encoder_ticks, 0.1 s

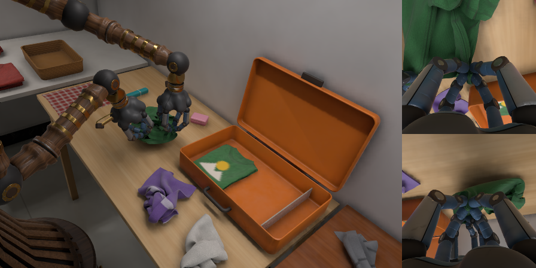R joints -14 -7 -10 117 -10 -85 -16, 558 -62 98, 44 4 -90, 70 61 37, 11, tips 0 -16 175, 12 -1 173, 0 15 173, -13 -1 173. L joints 6 58 -87 65 62 -81 -94, 680 -89 84, -6 1 -100, 90 44 -5, 8, tips 0 15 174, 14 1 172, 1 -13 173, -13 1 173. Torso joints 480. Base. Camera 101 -931 850, 52 59 -61, 79 -61 8
1885,1966,1932,3383,1939,1081,1871,11,0,-16,175,12,-1,173,0,15,173,-13,-1,173,2121,2713,1054,2790,2758,1123,981,8,0,15,174,14,1,172,1,-13,173,-13,1,173,480,0,0,2048

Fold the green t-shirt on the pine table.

1880,1989,1928,3400,1937,1011,1856,0,0,-3,166,-7,0,160,0,-5,161,7,0,160,2128,2734,1063,2794,2803,1083,997,0,0,2,166,-4,0,160,0,6,160,7,0,160,479,0,0,2048
